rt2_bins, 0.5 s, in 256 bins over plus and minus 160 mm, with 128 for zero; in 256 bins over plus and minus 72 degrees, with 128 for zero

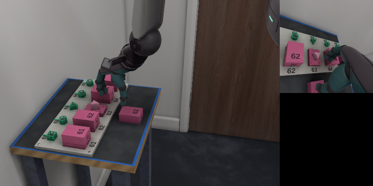R 531 5 62, 2 -2 -100, 86 -51 3, 68, tips 15 5 124, 24 89 125, 6 88 125, -10 40 66, -22 39 60. Base. Camera 260 761 572, 21 -82 -53, -97 -24 -1

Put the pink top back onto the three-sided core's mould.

0 94 128 114 129 130 171 74 128 128 128 128 128 128 128 128 128 128 128 128 128 128 128 128 128 128
